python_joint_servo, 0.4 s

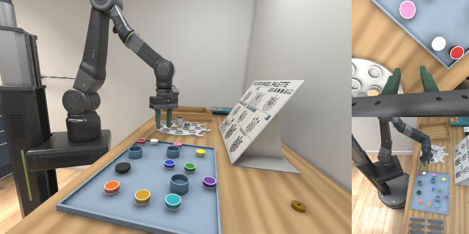R joints 24 25 102 0 52 51, 395 -218 63, 0 0 -100, -96 -26 -1, 39. Torso joints 355. Camera 227 -847 249, 32 92 -22, 95 -32 5
arm.servo_j([0.417, 0.442, 1.783, 0.007, 0.914, 0.883])
arm.gripper.move(0.039)
torso.move(0.355)

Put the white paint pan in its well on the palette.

arm.servo_j([0.596, 0.461, 1.805, -0.006, 0.872, 0.494])
